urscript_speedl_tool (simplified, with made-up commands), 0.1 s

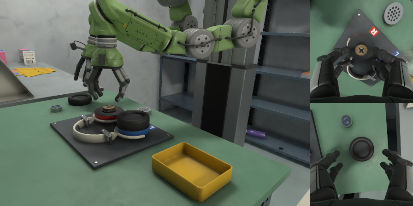R -280 214 900, -26 95 -18, -57 0 82, 102, tips 18 -59 147, 18 59 147, -18 59 146, -18 -59 146. L -144 209 695, 0 100 0, 98 1 -19, 55, tips 19 35 146, 18 -35 146, -18 -35 146, -18 35 146. Base. Camera 1152, 1 32 95, 100 -3 0

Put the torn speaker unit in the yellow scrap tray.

right: speedl(in_tool([0.000, 0.000, 0.000, 0.00, 0.00, 0.00]), a=5)
right: rq_move(55)
right: set_thumb([0.001, 0.041, 0.000])
right: set_index([0.000, -0.031, 0.001])
right: set_middle([0.000, -0.042, 0.001])
right: set_ring([0.000, 0.028, 0.000])
left: speedl(in_tool([0.001, 0.000, 0.108, 0.00, 0.00, 0.00]), a=5)
left: rq_move(150)
left: set_thumb([0.003, -0.030, 0.000])
left: set_index([0.000, 0.042, 0.000])
left: set_middle([0.000, 0.041, 0.000])
left: set_ring([0.000, -0.020, 0.000])
set_base([0.000, 0.000, 0.00])
